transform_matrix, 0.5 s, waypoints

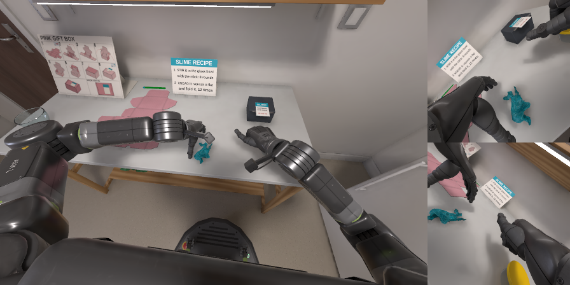R 429 -81 882, 28 13 -95, 86 40 31, 0, tips 54 100 78, 23 46 56, 5 45 53, -12 42 47, -29 44 50. L 426 120 869, -1 1 -100, -98 18 1, 96, tips 15 19 119, 21 -112 120, 4 -113 121, -13 -114 118, -28 -110 98. Base. Head 7 50. Camera 105 8 1332, 58 8 -81, 12 -99 -1
right matrix: -0.420 0.863 0.282 0.429 0.908 0.399 0.130 -0.081 0.000 0.310 -0.951 0.882; gripper: 0.000; thumb: 0.054 0.100 0.078; index: 0.023 0.046 0.056; middle: 0.005 0.045 0.053; ring: -0.012 0.042 0.047; little: -0.029 0.044 0.050
left matrix: -0.183 -0.983 -0.008 0.426 -0.983 0.183 0.006 0.120 -0.005 0.009 -1.000 0.869; gripper: 0.096; thumb: 0.015 0.019 0.119; index: 0.021 -0.112 0.120; middle: 0.004 -0.113 0.121; ring: -0.013 -0.114 0.118; little: -0.028 -0.110 0.098
base: 0.000 0.000 0.000
head: 0.123 0.871

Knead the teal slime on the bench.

right matrix: -0.421 0.863 0.280 0.429 0.907 0.399 0.132 -0.082 0.002 0.310 -0.951 0.883; thumb: 0.055 0.100 0.078; index: 0.023 0.048 0.056; middle: 0.005 0.046 0.052; ring: -0.012 0.043 0.046; little: -0.029 0.044 0.049
left matrix: -0.141 -0.990 -0.009 0.426 -0.990 0.141 0.007 0.097 -0.006 0.010 -1.000 0.822; middle: 0.004 -0.114 0.121; little: -0.028 -0.111 0.098
